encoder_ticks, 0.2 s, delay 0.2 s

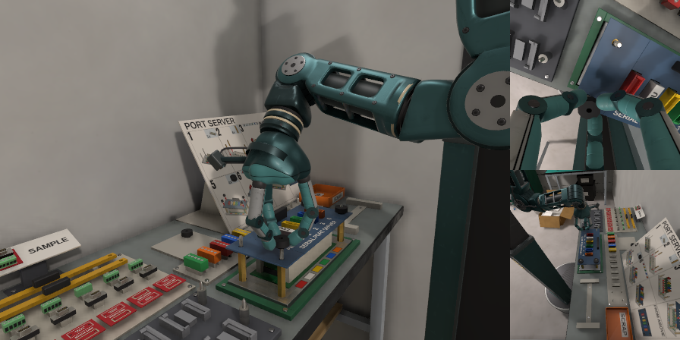R joints 69 -16 120 40 -105 94, 212 -159 108, -2 -1 -100, -89 -46 2, 18, tips 0 -20 152, 10 6 148, -19 11 152. Torso joints 813. Base. Camera 415 270 320, -35 -91 -22, -93 37 -3
2831,1871,3413,2507,850,3122,18,0,-20,152,10,6,148,-19,11,152,813,0,0,2048

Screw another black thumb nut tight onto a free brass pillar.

2833,1868,3413,2506,851,3118,3,-1,-6,145,7,4,147,-6,-4,144,813,0,0,2048
